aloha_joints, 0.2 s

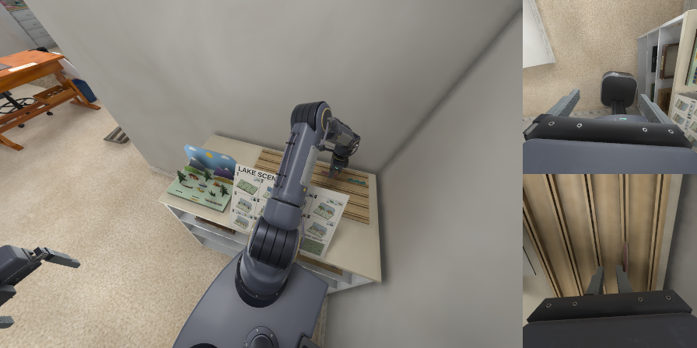R joints 76 40 -36 74 33 54 52, 5 -718 896, 0 0 -100, 21 -98 0, 22. L joints -30 16 -12 96 -16 76 23, 420 150 1153, 0 0 -100, 0 -100 0, 110. Torso joints 582. Base. Head -58 52. Camera 11 -66 1589, 33 -52 -79, -85 -53 0
[-0.516, 0.280, -0.206, 1.669, -0.285, 1.321, 0.403, 1.00, 1.319, 0.705, -0.628, 1.294, 0.567, 0.951, 0.905, 0.20, 0.582, 0.000, 0.000, 0.000, -1.010, 0.901]

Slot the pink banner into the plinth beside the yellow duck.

[-0.517, 0.280, -0.206, 1.669, -0.285, 1.321, 0.403, 1.00, 1.333, 0.752, -0.622, 1.213, 0.572, 0.981, 0.927, 0.20, 0.582, 0.000, 0.000, 0.000, -1.010, 0.901]
